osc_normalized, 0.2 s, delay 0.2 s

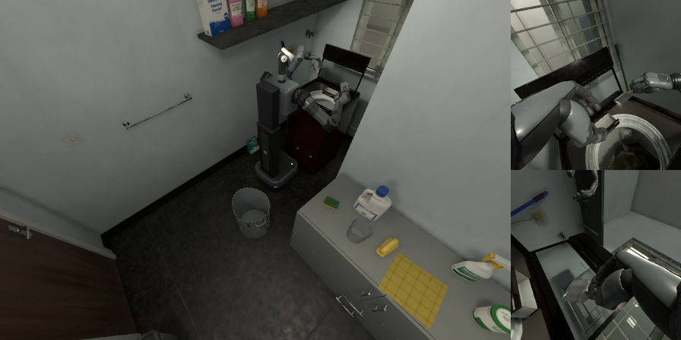R 617 -261 252, 81 31 -49, 28 53 80, 0, tips 17 37 123, 23 46 121, 6 57 124, -14 42 56. L 518 -10 385, 8 -38 -92, -90 36 -23, 35, tips 17 -22 123, 26 -73 124, 6 -74 124, -15 -74 121. Base. Camera -1087 -1054 1301, 36 49 -79, 75 -66 -8

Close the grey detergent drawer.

[-0.060, -0.132, 0.036, 0.140, 0.073, -0.154, 1.00, 0.000, 0.000, 0.000, 0.000, 0.000, 0.000, 0.000, 0.000, 0.000, 0.000, 0.000, 0.000, 0.025, -0.143, -0.192, 0.122, -0.069, 0.172, 0.61, -0.003, -0.012, -0.006, 0.000, 0.006, -0.003, 0.000, 0.007, -0.003, 0.001, 0.012, 0.000, 0.000, 0.000, 0.000]
